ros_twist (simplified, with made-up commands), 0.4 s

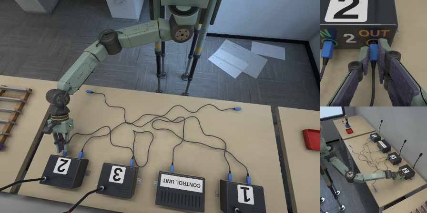R 857 -486 801, 78 0 -62, 0 -100 0, 13. Base. Camera 867 -8 1495, -37 -7 -93, -13 99 -2

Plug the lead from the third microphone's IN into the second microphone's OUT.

twist: {linear: {x: 0.026, y: 0.006, z: -0.004}, angular: {x: 0.00, y: -0.04, z: 0.00}}
gripper: {position: 0.000}
cmd_vel: {linear: {x: 0.000, y: 0.000}, angular: {z: 0.000}}
